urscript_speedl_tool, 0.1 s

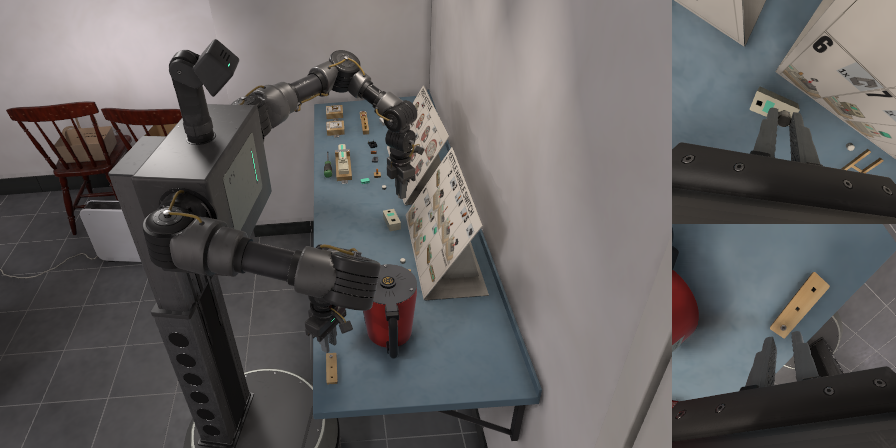R -105 1156 998, 0 100 0, -61 0 -79, 20. L 137 1096 1585, 0 100 0, 41 0 -91, 16. Base. Camera 1219, -5 61 79, 100 7 0

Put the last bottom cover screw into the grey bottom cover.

speedl(in_tool([0.004, 0.000, 0.024, 0.00, 0.00, 0.00]), a=5) # right
rq_move(208) # right
speedl(in_tool([0.000, 0.000, 0.000, 0.00, 0.00, 0.00]), a=5) # left
rq_move(235) # left
set_base([0.000, 0.000, 0.00])
